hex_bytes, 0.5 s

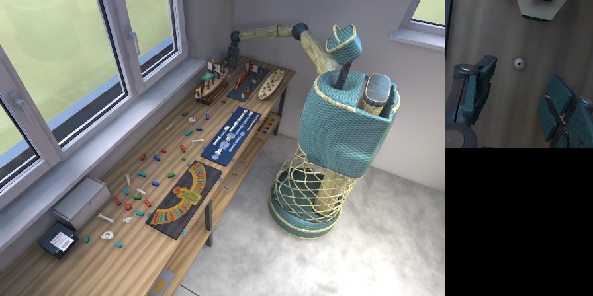R 80 1276 2092, -16 96 -23, -82 0 57, 60. Base. Camera 1348, 1 73 68, 100 -1 0

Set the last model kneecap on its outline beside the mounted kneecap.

8C27EC9567DB8097F4B85800800800
